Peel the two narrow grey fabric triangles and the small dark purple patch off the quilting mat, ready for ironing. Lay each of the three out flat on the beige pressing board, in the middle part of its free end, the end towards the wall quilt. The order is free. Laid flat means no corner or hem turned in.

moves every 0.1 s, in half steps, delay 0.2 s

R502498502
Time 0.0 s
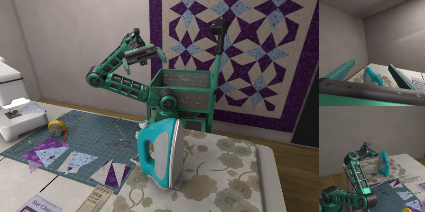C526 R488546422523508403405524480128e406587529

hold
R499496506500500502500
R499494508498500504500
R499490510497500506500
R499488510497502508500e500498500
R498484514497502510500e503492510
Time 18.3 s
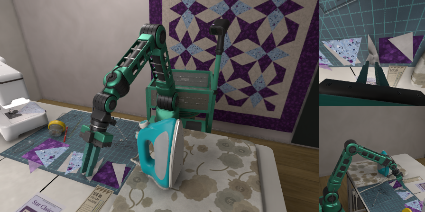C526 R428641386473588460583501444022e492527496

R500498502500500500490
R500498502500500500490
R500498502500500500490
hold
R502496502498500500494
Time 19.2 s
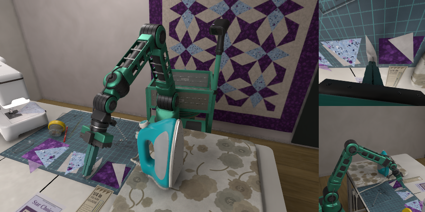C526 R428641386473587460583500444001e492527496

hold
R501492506
R503480510
R506462517
R509444525
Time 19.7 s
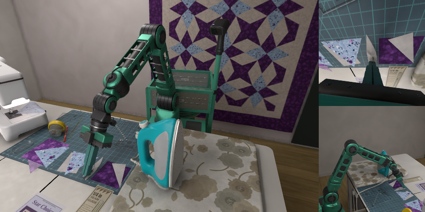C526 R428641386473588460583501444001e492526496

R510432532
R512426534
R514424534
R515412540
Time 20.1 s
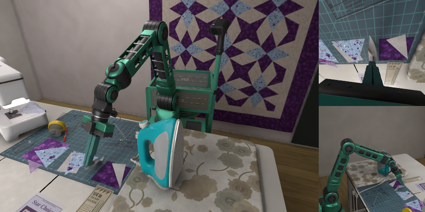C526 R430628391473587460583500444001e497522507

R515412542
R515412542
R512428536
R509450523
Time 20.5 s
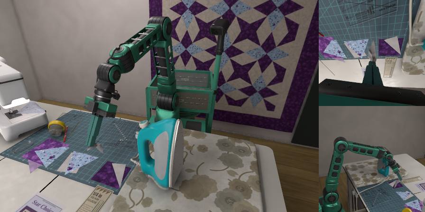C526 R433611399473587460583501444001e502518519

R504472513
hold
R500496504
hold
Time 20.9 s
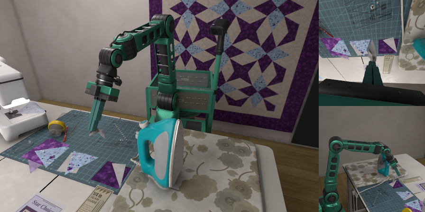C526 R435601404473588460583501444001e504518523

hold
hold
hold
hold
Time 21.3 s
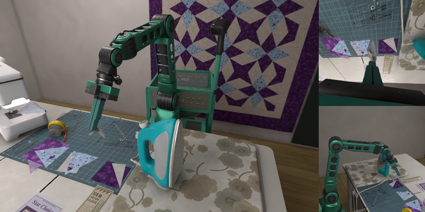C526 R435601404473588460583501444001e504518523

hold
hold
hold
hold
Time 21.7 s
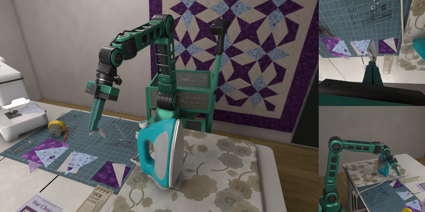C526 R435601404473588460583501444001e504518523

R513496506500496500500
R531496508500490500500
R561492514500478500500
R582492518500470500500
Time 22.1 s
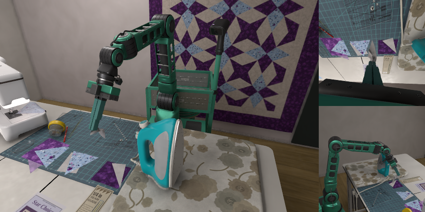C526 R436601404474588460584501446001e504518524

R596490522502466500500
R604490523502462500500
R604492523502462498500
R604492523502462498500
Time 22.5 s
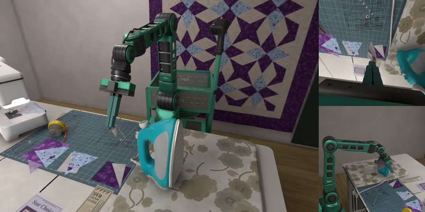C526 R454600407482588455594502466001e509516533

R608496524502460498500
R608496526502462498500
R604500523502462498500
R604502523502462500500
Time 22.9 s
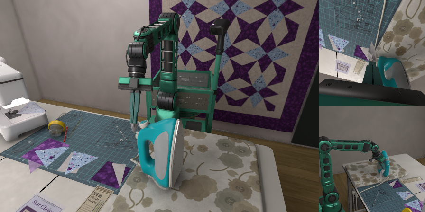C526 R476599412495588453600502493001e513516543

R606504525500460500500
R605504527500462498500
R604506525502462498500
R604510525502462500500
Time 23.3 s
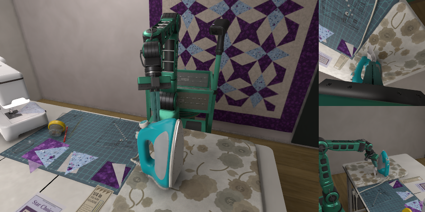C526 R501600417509589455597502524001e515517551

R604512525502460500500
R604512525502462498500
R604512525502462498500
R602512525500462498500
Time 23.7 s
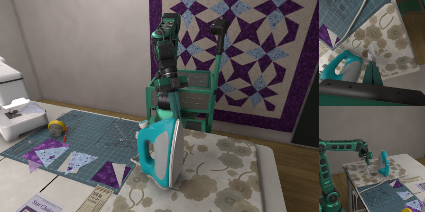C526 R523603422521589461587502550001e515517553

R602512525500462498500
R601512527502462500500
R604514525502464500500
R602518521502468500500
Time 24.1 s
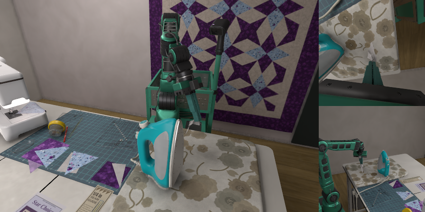C526 R542606427530590467572501569001e515517552

R593528512500474498500
R581536500500482498500
R574542489500490498500
R569542482
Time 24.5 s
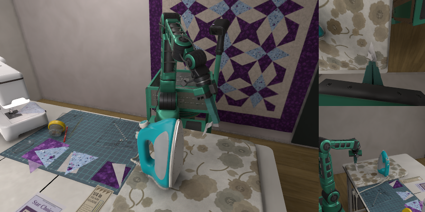C526 R563611430536590475555501583001e514516545

R567542480
R567540480
R561538479
R549534480498504500500
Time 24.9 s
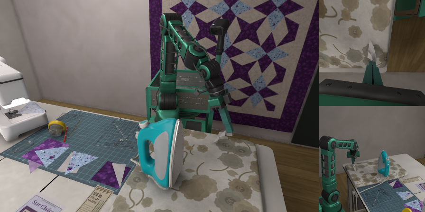C526 R577621426537590477553500585001e515516533

R521526480498518500500
R494522481498530500500
R480518481500536500500
R476518481500536500500
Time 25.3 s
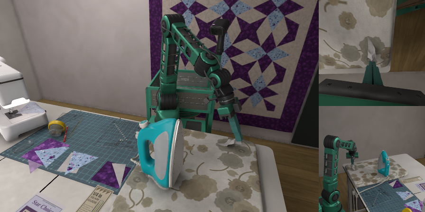C526 R585628421535590473560500580001e517517524

R478516483500534500500
R480512485498528502500
R489506493500516502500
hold
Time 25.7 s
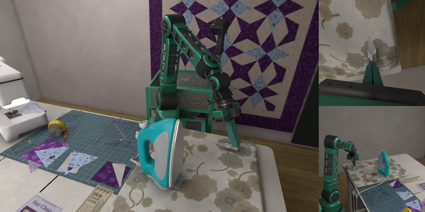C526 R580632417527590466578500562001e517518523

R500498502
hold
hold
R502504502
R503508504
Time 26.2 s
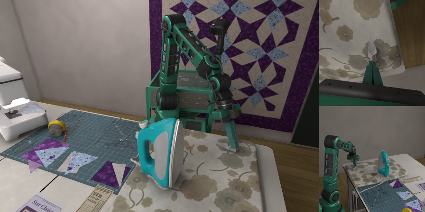C526 R579633416525590465581500559001e518518522

R505510505
R507508505
R505506505
hold
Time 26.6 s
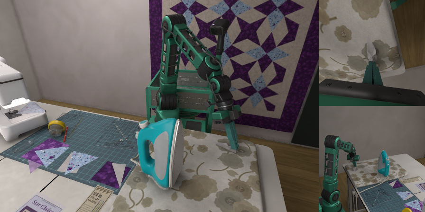C526 R580635416525590465581500559001e518518521

hold
hold
R502502502
R502506502
hold
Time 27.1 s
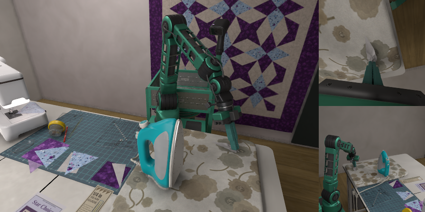C526 R580635416525590465581500559001e518518521

R500500502500500500528
hold
hold
hold
hold
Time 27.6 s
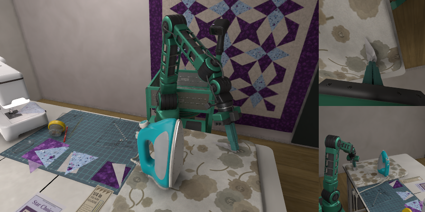C526 R580636416525590465581500559007e518518520

hold
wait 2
R499488506
R495472509
R484448512
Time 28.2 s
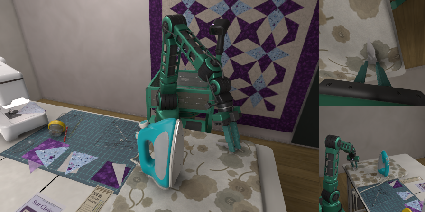C526 R580636417525590465581500559029e518518521

R468436516
R440442515498502500500
R414462509500502500522
R401480506
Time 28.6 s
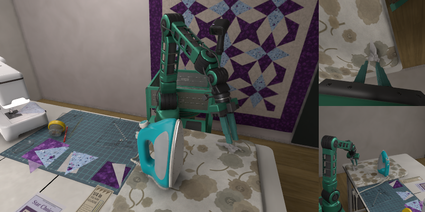C526 R575625419525590464581500559029e517517529

R393490505500500500500
R395494505
R393494503500502500500
R395494503
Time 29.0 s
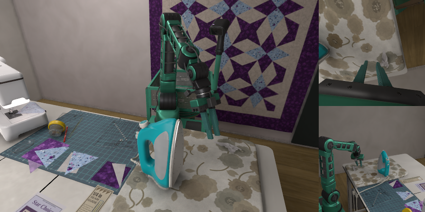C526 R553622420525590464581500558047e514516539

R393494503500502500500
R395494503
R393494503
R395494503500502502500
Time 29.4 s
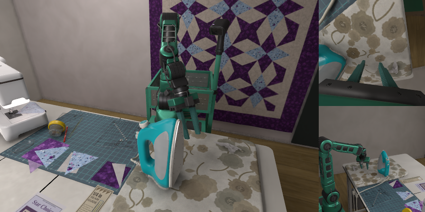C526 R528621420526589463582500557051e513516543

R395496501
R393496501500502500500
R394498497
R396500493
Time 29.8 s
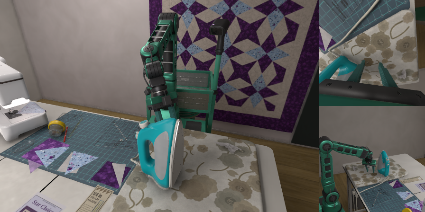C526 R508620420525590463582500557051e512516541

R395504487
R398508477500502500500
R403514468
R411520455498502500500
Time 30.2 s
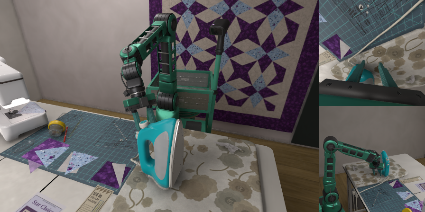C526 R485621417525589463583500556051e507517532

R416526445
R427530440
R433534441
R456536452498502502500
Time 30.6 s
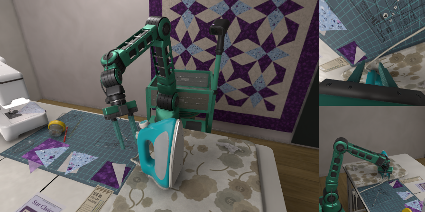C526 R467626407525589462583500555051e498520516

R472536464
R488526480
R495518493
R500504500
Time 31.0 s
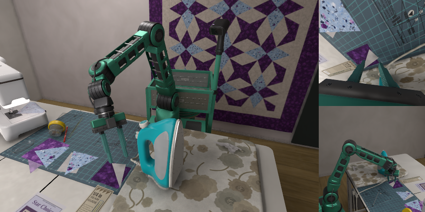C526 R458634396525589462584500555051e489525501

hold
hold
hold
R502504500
R504512497
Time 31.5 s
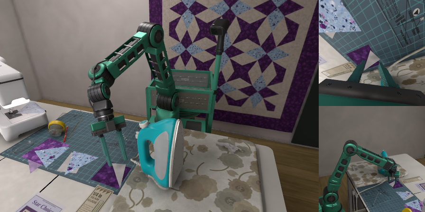C526 R458635396524589462584501555051e489526500

R505520495502500498500
R502524496
R500522498
R502514500
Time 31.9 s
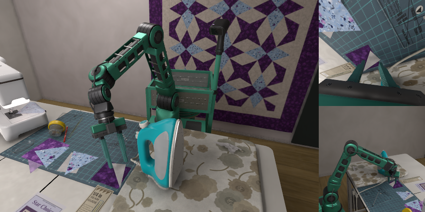C526 R458638395525589462584500555051e488526499

R502508502
R500504504500500500509
R499504506
R499504510500500500517
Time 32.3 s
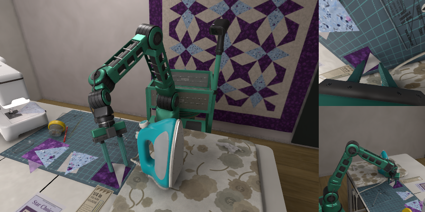C526 R458641394525589462584500555051e487527497

R496504514
R496504514502500500509
R496504514
R498504514500500500508
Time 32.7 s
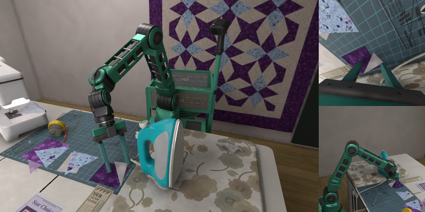C526 R458641395525589462584500555068e488527498

R498504516
R498504514502500500509
R496504514
R496502514
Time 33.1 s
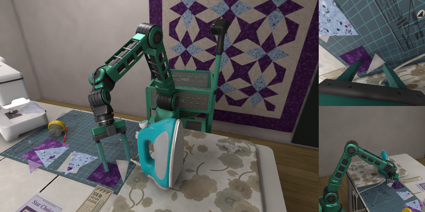C526 R458641398525589461584500555085e488526499

R499494510
R503482506500504500500
R508476503500516500500
R511476505502532500460
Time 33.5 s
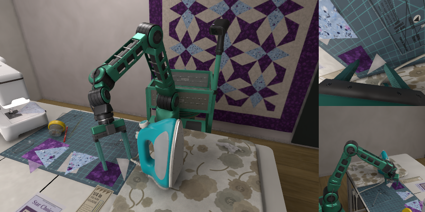C526 R457641399525589462584500555094e488526500

R515484506502546502460
R515488506500556502460
R515492506500556500500
R516490504500554500460
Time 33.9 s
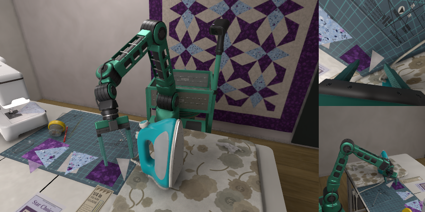C526 R459637400516589458593500536094e494522507

R509494505500538502460
R506498503500518502460
R502502502500506500466
hold
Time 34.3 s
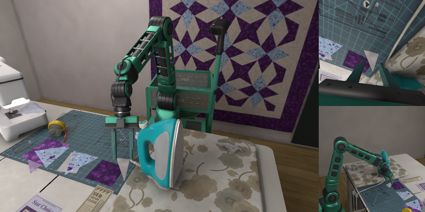C526 R462636401500590455600500501045e502519515

hold
hold
hold
hold
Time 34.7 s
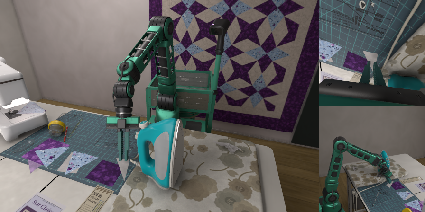C526 R462637401499590456600500498011e502519515

R500506498
R501514494502502500500
R501520494
R500518498
R498512502
hold
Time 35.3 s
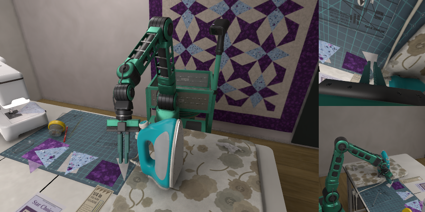C526 R462640399499590457600500497011e501520511

hold
R502498502500500500494
R502498502500500500494
R500498502500500500494
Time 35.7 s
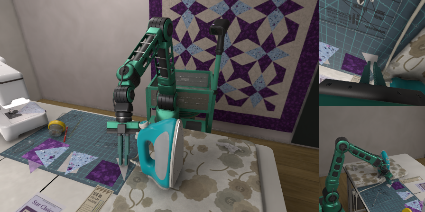C526 R462641399499590456600500497011e501520511

hold
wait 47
R499488508
R499476512
R498458520
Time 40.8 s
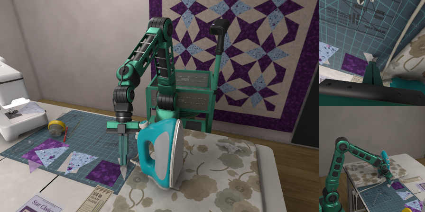C526 R462641399499590457600500497002e501520512

R497444526
R496432532
R496430532
R494424535
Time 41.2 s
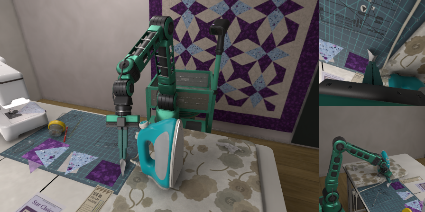C526 R461634403499590456600500497002e503519517

R493416539
R493418537
R496430534
R497446526
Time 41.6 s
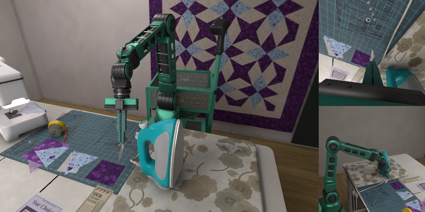C526 R460616411499590456600500497002e507517532

R498466516
R499484508
R500492504
hold
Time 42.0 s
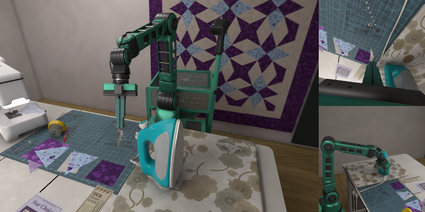C526 R459606415499590456600500497002e508516536

hold
hold
hold
hold
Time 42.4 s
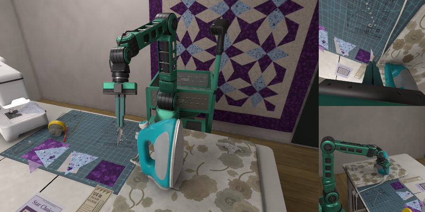C526 R459606415499590456600500497002e508516537

hold
R508498513500498502500
R521496527500496502500
R540492547502492500500
R559492562504490500500
R579490564504486500500
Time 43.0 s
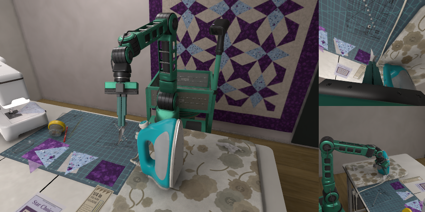C526 R461605418499590456600501498002e509516540

R596492558504484500500
R602496541506482501500
R609496518506482501500
R612502494506482501500
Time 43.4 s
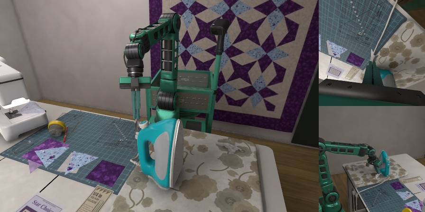C526 R479604431503591459600501509002e516518558

R608504475506484501500
R604506459506484501500
R601506450504486500500
R597508446504486500500
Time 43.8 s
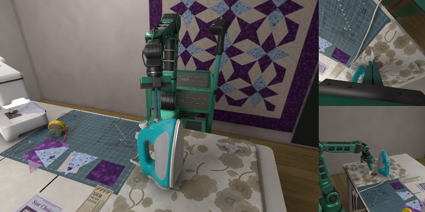C526 R499605430506593463598502520001e515518558

R595508445504486500500
R596508443502486500500
R598506444502486500500
R595506445502486500500
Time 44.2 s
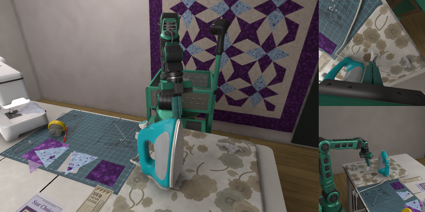C526 R520607418508594468595502530001e514516545

R595508445504486500500
R598508444504486500500
R594508443502488498500
R596508443502488498500
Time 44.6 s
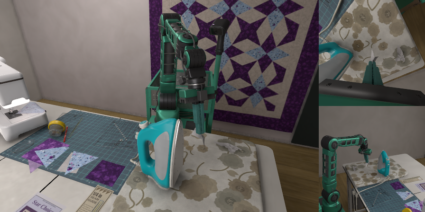C526 R541609406511595471592502540001e514517528

R594510445502488500500
R584524456502488500500
R562540471502490500500
R524552499500494500500
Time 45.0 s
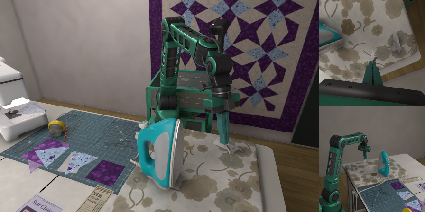C526 R561611393513596475588501548001e517521509

R493556527
R470552543
R470544543
R481534538494508497500
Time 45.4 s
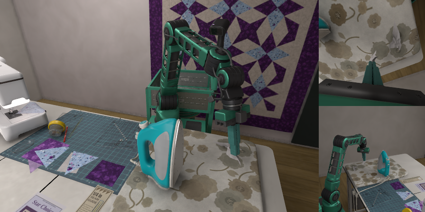C526 R568622392514596477585500553001e520523502

R497524526491520495500
R508518519487528494500
R512518516485530494500
R512516516483530494500
